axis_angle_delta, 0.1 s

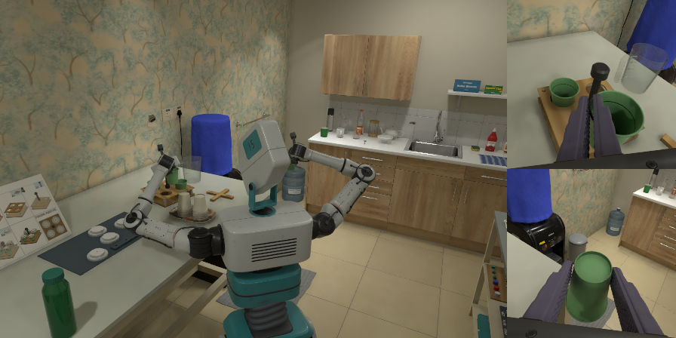R 541 -305 1341, 88 -23 -41, -26 -97 0, 52. L 703 312 1276, 89 -2 -45, 15 -93 32, 6. Base. Camera -1095 410 1920, 90 -29 -34, -30 -95 2

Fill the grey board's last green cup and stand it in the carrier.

right gripper: 5.1
left position: 2.4 2.5 -3.3; rotation: -0.01 -0.14 0.99 2.0; gripper: 0.0
base: 0.0 0.0 0.0
